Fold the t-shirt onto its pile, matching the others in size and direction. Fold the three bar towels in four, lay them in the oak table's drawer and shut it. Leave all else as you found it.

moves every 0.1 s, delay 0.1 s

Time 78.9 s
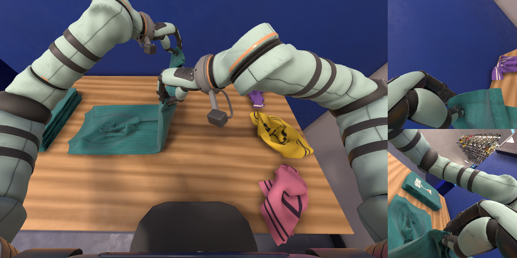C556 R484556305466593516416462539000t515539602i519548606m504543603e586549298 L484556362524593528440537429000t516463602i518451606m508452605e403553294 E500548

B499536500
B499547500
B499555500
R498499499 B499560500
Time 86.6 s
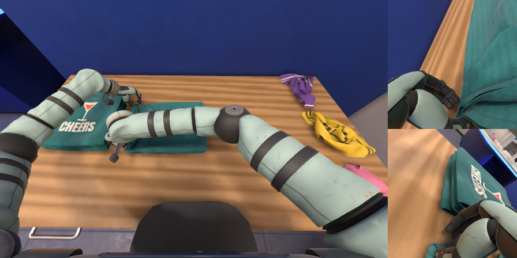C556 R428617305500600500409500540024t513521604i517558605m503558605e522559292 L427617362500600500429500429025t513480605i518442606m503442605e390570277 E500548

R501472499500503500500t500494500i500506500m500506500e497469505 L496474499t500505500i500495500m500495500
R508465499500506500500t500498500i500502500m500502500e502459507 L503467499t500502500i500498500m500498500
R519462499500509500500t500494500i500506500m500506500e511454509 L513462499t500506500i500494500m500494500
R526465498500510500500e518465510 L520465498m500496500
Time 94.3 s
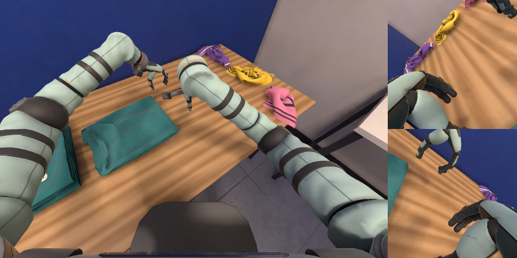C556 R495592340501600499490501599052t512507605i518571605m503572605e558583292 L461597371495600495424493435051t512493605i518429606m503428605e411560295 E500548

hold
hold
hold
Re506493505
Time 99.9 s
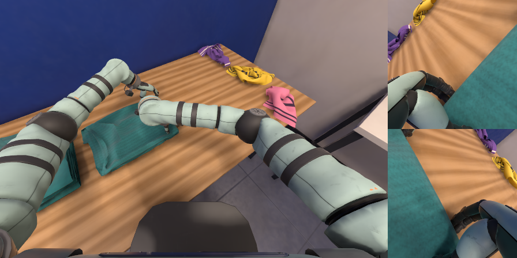C556 R476621330493599488556514582042t513513604i518566605m503568605e539570296 L444621370489599492420486442044t513488604i518432605m503431605e411569292 E500548

R500499497t500508499i500495499m500496499 L499498497t500496500i500505500m500505500
R499499497t502521494i500486497m500491498 L499499497t500498500i500502500m500504500
R499499496t503534486i499476492m500487496 L499499497t500497500i500505500m500504500
Rt504536483i499475491m501486496 L498499497t500497500m500504500
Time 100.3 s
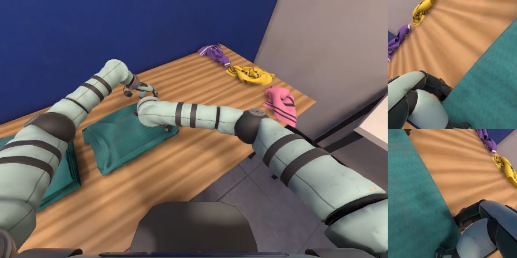C556 R476622329493599488556514582011t514531601i517552603m503558603e538570295 L443621370489599492420486442034t513484604i518438605m503436605e410570291 E500548

R500499497t503526487i499481493m501488497 L498499497t500497500i500505500m500504500
R500499497t503519491i500485495m500493499 L499499498t500497500i500504500m500504500
R500499497t503520490i502484494m500493499 L499499498t500497500i500505500m500504500
R499499496t504520490i503484494m500493498 L499499497i500504500m500504501
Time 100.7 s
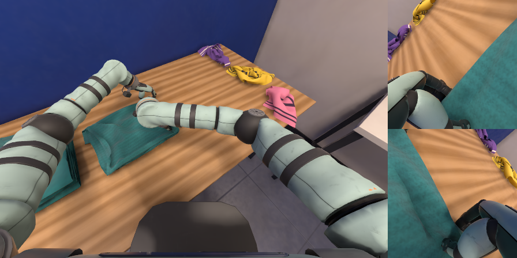C556 R475621328493599489556514582003t513535601i515550603m504551603e538571295 L442622369489599492420486442026t513480604i518442605m503441605e409570291 E500548

Ri502483494m500492498 L498499497t500497501i500506500m500504501
R499500497t503520491 L498499497m500505500
R499500497t503523488i501480492m500491497 L498500497t500497501i500506500m500506500
R500499497t504528484i502477489m501489496 L498500497t500495500i500507500m500506500
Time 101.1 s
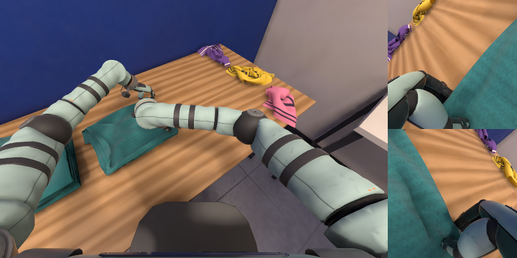C556 R474622327493599489556514582002t514535601i516550604m503550604e537571295 L441621369489599492420486442019t513478605i518446606m503446606e407570290 E500548

R500500497t504529482i501476488m501488495 Lt500494500i500507500m500506500
Rt504530481i498475487m501487494 L499500498t500493499i500509499m500506499
R500500498i499475487 Lt500494499i500510498m500507499
Lt500497499i500505498m500507499
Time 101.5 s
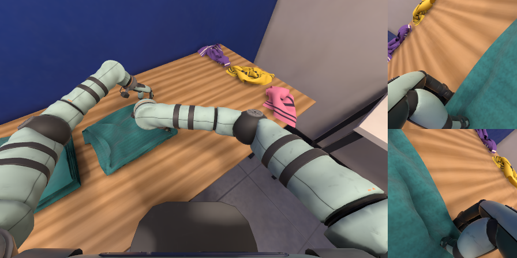C556 R474621327493599489556513582002t515535602i518549604m505549604e537571295 L441621368489599492420486442012t513476605i518452607m503451606e407570290 E500548

Rt504531481 Lm500506499
Rm499487494 Lm500506499
Lm500506499
Rt503531480i498474486 Li499501500m500506500
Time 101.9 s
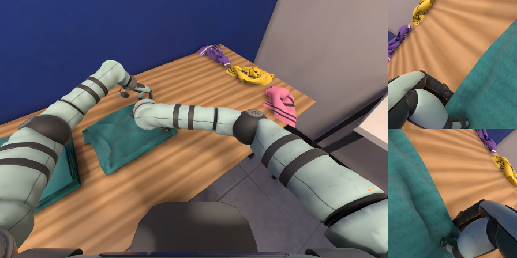C556 R474621327493599489556514582001t515535602i518549605m503549605e537571295 L441621368489599492420486442010t513477605i518453605m503456606e407570290 E500548

Rm501486493 Lm500506499
Rt504532480 Lt501480494i499511496m501506496
Lt503465484i498521489m501511492
Ri498473486 Lt506457475i498527484m502514490
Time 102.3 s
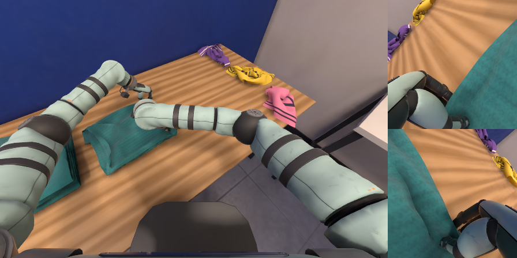C556 R474621327493599489556514582001t515535602i518549605m500548604e537571295 L441621368489599492420486442003t513474605i518457604m504458605e407570290 E500548

Lt506460476i498523486
Rt504533479i498473485 L501501499
Ri498473485 Li498523486
Lt506461476
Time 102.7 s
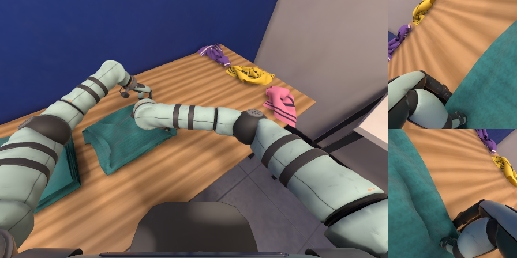C556 R474621327493599489556514582001t515535602i518549605m500548604e537571295 L441621368489599492420486442002t513472604i518457604m503458606e407570290 E500548

Lt506460476i498524485m502516491
hold
Li498525485
R501497499501499500500 L500497499500500499500
R501492498502496499500 L499492498501500498500
R500487498503494498500 L499487498503499497500m502517490
R500482498504493498500 L500482498503498496500
